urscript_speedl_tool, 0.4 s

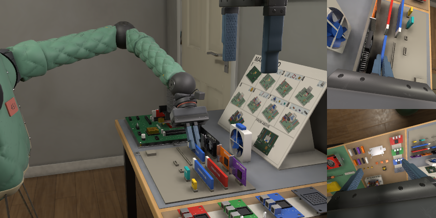R 122 72 513, 0 100 0, -26 0 97, 110. L 90 406 992, 16 79 -59, -97 0 -25, 6. Base. Camera 435, -1 28 96, 100 2 0

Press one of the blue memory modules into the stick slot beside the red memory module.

speedl(in_tool([-0.001, 0.000, 0.001, 0.00, 0.00, 0.00]), a=5) # right
rq_move(0) # right
speedl(in_tool([0.060, 0.010, -0.119, 0.08, 0.00, -0.12]), a=5) # left
rq_move(255) # left
set_base([0.000, 0.000, 0.000])
